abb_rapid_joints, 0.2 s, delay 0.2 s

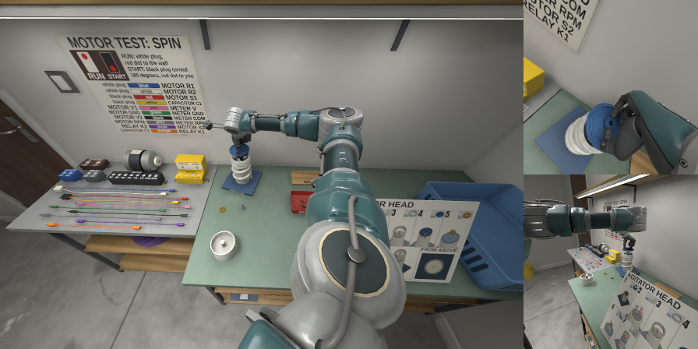R joints 89 76 -99 87 53 -68 77, 547 -537 211, 0 -1 -100, 56 -83 1, 11, tips 18 28 107, 18 63 109, 7 45 63, -10 43 56, -22 42 51. Torso joints 768. Base. Head -55 45. Camera 100 -73 692, 40 -58 -71, -82 -57 0
MoveAbsJ [88.7,76.2,-98.7,86.9,52.8,-68.2,77.4], vmax, fine, tool0;
g_MoveTo 10.9;
Set_thumb [18.1,28.0,107.2];
Set_index [18.3,63.1,108.6];
Set_middle [6.6,44.8,63.0];
Set_ring [-9.7,42.7,55.8];
Set_little [-21.8,42.1,50.9];
Set_torso [768.5];
Set_base [0.0,0.0,0.0];
Set_head [-55.0,45.1];

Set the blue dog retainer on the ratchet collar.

MoveAbsJ [87.0,77.0,-98.9,87.6,51.7,-65.5,79.6], vmax, fine, tool0;
g_MoveTo 0.0;
Set_thumb [18.0,33.2,103.6];
Set_index [19.0,54.1,105.1];
Set_middle [6.6,44.8,62.9];
Set_ring [-9.8,42.8,55.5];
Set_little [-21.3,41.7,50.9];
Set_base [0.1,0.0,0.0];
